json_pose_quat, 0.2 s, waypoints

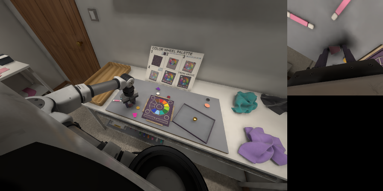R 561 308 794, 0 0 -100, 88 -47 0, 47. Base. Camera 239 36 1360, 59 30 -75, 46 -89 0
{"arm": {"position": [0.561, 0.308, 0.794], "rotation": [0.003, -0.858, -0.513, 0.000], "gripper": 0.047}, "base": [0.000, 0.000, 0.000]}

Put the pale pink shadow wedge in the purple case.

{"arm": {"rotation": [-0.002, -0.858, -0.513, 0.000], "gripper": 0.027}}
